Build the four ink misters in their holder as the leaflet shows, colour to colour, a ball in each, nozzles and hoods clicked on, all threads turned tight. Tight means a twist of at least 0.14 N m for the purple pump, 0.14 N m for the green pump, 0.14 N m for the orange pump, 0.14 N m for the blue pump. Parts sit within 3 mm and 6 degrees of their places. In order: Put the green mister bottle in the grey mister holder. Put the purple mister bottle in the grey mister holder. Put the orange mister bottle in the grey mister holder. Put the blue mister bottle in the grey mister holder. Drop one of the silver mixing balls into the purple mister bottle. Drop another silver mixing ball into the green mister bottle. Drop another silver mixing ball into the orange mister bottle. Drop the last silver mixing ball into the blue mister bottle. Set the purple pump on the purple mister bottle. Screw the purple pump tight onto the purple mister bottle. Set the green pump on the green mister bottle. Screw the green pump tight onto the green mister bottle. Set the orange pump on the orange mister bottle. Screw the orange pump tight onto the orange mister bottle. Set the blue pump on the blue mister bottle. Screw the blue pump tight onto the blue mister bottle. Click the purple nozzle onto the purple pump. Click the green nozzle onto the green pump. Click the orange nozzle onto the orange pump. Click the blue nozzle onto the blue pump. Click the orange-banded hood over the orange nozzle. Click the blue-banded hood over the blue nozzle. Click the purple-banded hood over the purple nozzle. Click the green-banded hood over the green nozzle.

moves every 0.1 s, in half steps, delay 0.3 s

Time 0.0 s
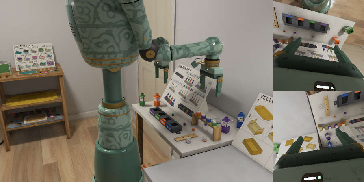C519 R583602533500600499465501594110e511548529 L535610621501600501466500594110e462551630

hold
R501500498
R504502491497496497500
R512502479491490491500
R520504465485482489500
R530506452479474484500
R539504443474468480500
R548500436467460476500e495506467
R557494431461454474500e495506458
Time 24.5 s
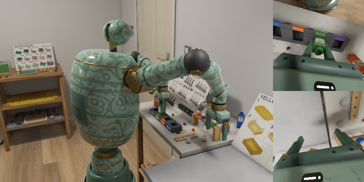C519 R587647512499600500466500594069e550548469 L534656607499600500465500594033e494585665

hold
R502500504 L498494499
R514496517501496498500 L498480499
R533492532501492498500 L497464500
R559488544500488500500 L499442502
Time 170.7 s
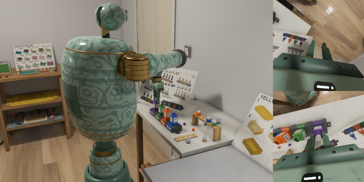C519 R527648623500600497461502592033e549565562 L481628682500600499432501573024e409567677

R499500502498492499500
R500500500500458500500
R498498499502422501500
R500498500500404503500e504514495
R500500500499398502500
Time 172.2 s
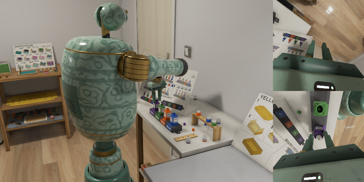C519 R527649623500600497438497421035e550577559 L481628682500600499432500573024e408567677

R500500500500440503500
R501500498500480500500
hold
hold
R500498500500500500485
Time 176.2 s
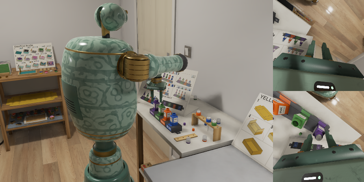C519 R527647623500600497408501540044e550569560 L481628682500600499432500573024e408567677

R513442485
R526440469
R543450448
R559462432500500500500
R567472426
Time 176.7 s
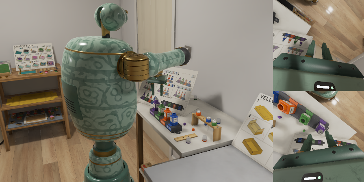C519 R530634620500600498408501540044e554559557 L481628682500600499432501573024e408568677

R569480422
R569488420500500500500
R571492421
R571496421
R572498419
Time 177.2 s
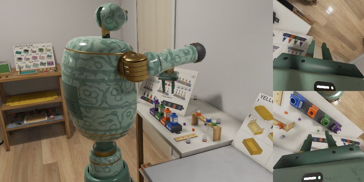C519 R547627601500600499408501540044e568553535 L481628682500600499432501573024e408568677

R570500418
R569504420
R571506421500500500500
R572508419
R572510419500502500500
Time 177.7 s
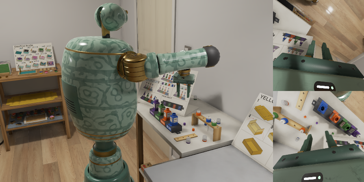C519 R565627580500600499408500540044e575554511 L481628682500600499432501573024e408568677

R569512422
R569516422
R567520423
R560524430
R553526440
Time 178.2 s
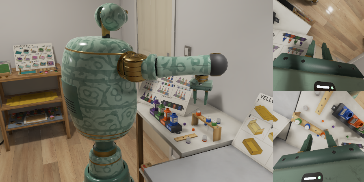C519 R586631556500600500409500541044e574558489 L481628682500600499432501573024e408568677

R537526458501500498500
R519524480
R508514491
hold
hold
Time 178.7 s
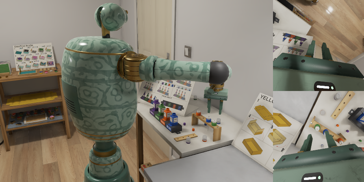C519 R595638545500600500408500540044e572562480 L481628682500600500432500573024e408568677

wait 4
R499498502
hold
hold
hold
R497510497
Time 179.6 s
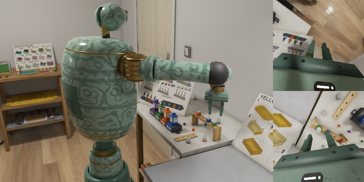C519 R595638545500600500409500540044e572562479 L481628682500600499432500573024e408568677

R495520496
R495524496
R495524496
R497528497
R498530499
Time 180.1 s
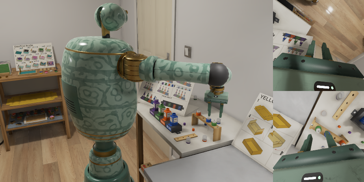C519 R595641544500600500409500540044e571564479 L481628682500600499432500573024e408568677

R500532500
R500530500
R500522500
R500512500e502498507
hold
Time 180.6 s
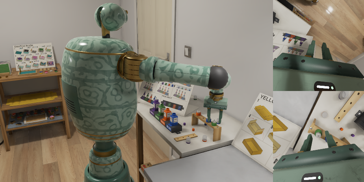C519 R594650544500600500409500540044e572568481 L481628682500600500432500573024e408568677

R498500499
hold
hold
R500500500500500500460
R500500500500500500460
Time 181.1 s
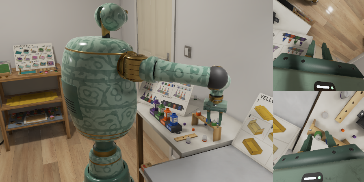C519 R594651544500600500409500540044e572567481 L481628682500600499432500573024e408567677

R500498500500500500460
R500498500500500500490
R500494500500500500490
R498472499500500500490
R498444499
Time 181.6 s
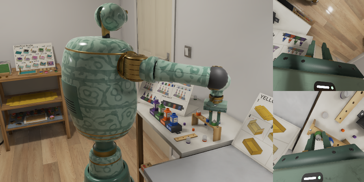C519 R595651544500600500409500540024e572567481 L481628682500600499432500573024e408567677

R498432499
R498432499
R498434499
R498438499
R498460499
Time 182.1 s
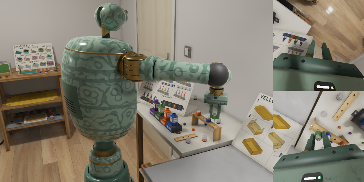C519 R595636544500600500409500541024e571562478 L481628682500600499432500573024e408567677

hold
hold
hold
hold
hold
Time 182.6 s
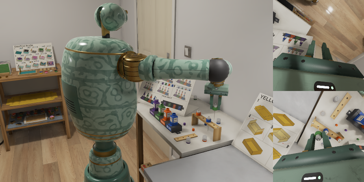C519 R594629544500600500409500541024e571559477 L481628682500600499432500573024e408567677

Re500512500
Re498526496
Re498534496
Re497536495
Re497536497
Re496536499
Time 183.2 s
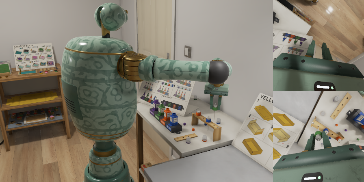C519 R594629544500600500409500541024e571563477 L481628682500600499432500573024e409567677

hold
hold
hold
R488486511500486500500
R474474525500470500500
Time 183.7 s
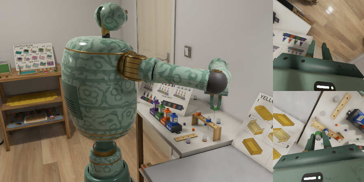C519 R594629544500600500409500540024e570570476 L481628682500600499432500573024e408567677

R455472545498454499500
R440476560498442499500
R434480567500438500500
R433484569500436500500
R431488570500436500500e510510566
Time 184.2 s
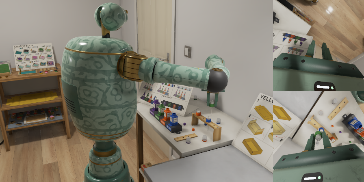C519 R586624553501600500400501510024e572569482 L481628682500600500432500573024e409567677

R430490569500436500500e507514573
R430492569500436500500e503514575
R431494570500436500500
R431496570500436500500
R430498569500436500500
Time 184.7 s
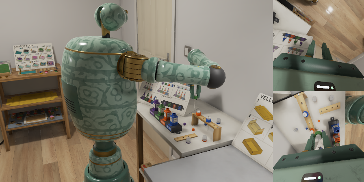C519 R568621572500600500412500452024e574571500 L481628682500600500432500573024e409567677

R430500569500436500500
R430502569500436500500
R433506569501438498500e472526581
R434510567501438498500e465530580
R438516563500440500500e461532572
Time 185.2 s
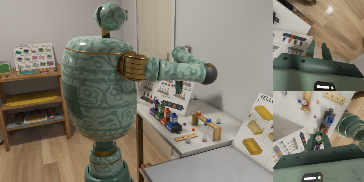C519 R552621589500600499450499413024e571574523 L481628682500600500432500573024e409567677

R444520555502446501500
R461522538503460500500
R481522520501474498500
R495514506
hold
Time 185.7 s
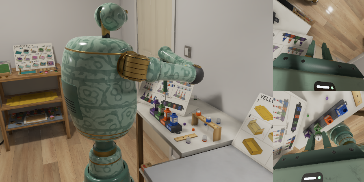C519 R535625607500600500505500400024e562582541 L481628682500600499432500573024e409567677

R498498499502500501500
R498498499
hold
hold
hold
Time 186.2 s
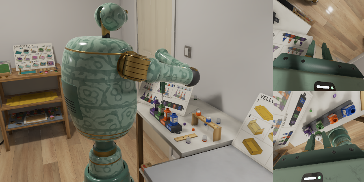C519 R534627608500600500510500401024e561583542 L481628682500600499432500573024e408567677

R498508493499500502500
R496518489500500503500
R496526492500500503500
R498530496
R500532500
R500532500
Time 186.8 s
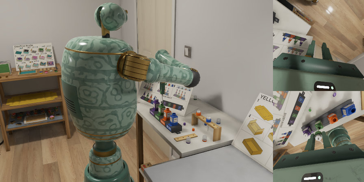C519 R534631606498600500510500401024e561586540 L481628682500600499432500573024e408567677

R500532500
R500530500
R498522499
R500510500
Re496510499
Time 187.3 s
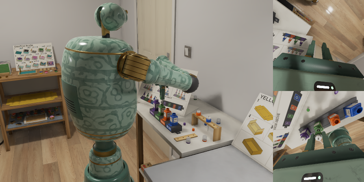C519 R534639606498600500510500401024e559592539 L481628682500600499432500573024e408567677

hold
R498500499
hold
hold
hold
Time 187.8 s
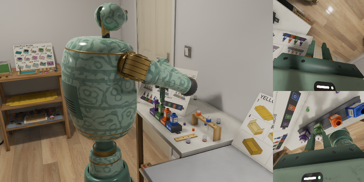C519 R534641606498600500510500401024e558594539 L481628682500600499432500573024e408567677

hold
R498510499
R498518499
R498516499
R500508500
R500504500
R498504499
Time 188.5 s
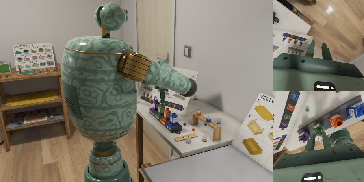C519 R534644606498600500510500401024e557596538 L481628682500600499432500573024e408567677

hold
R501502498
R501504498
R500506500
R500504500
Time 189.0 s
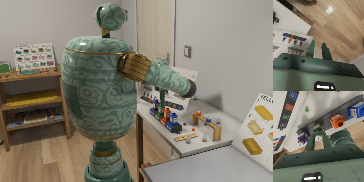C519 R534645606498600500510500401024e557597538 L481628682500600499432500573024e408567677

R500506500
hold
hold
R501500498
R500494497
R498486499
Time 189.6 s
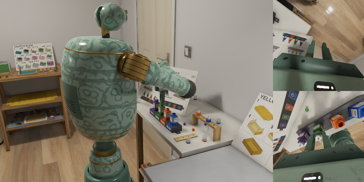C519 R534645606498600500510500401024e556597538 L481628682500600500432500573024e409567677

R498482499
hold
R500496500
hold
hold
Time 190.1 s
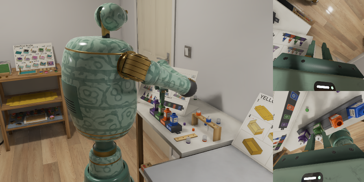C519 R534643606498600500510500401024e557596538 L481628682500600499432500573024e408567677

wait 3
R501502498
R501506498
R501508498
R500506500
R500504500
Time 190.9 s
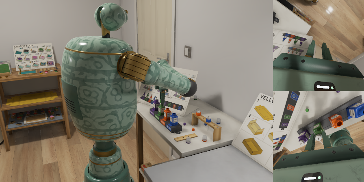C519 R534644606498600500510500401024e557596538 L481628682500600499432500573024e408567677

hold
R500502500
R500504500
R498504499
R498504499
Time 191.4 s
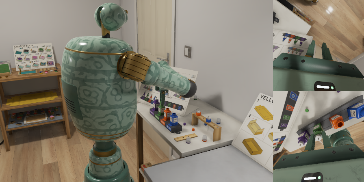C519 R534645606498600500510500401024e557597538 L481628682500600499432500573024e408567677

R501504498
R501506498
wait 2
R501494498
R501482498
R500472500
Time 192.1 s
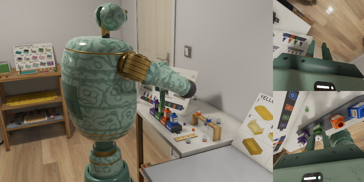C519 R534645606498600500510500401024e557597538 L481628682500600499432500573024e408567677

R498470499
R498480499
hold
hold
hold
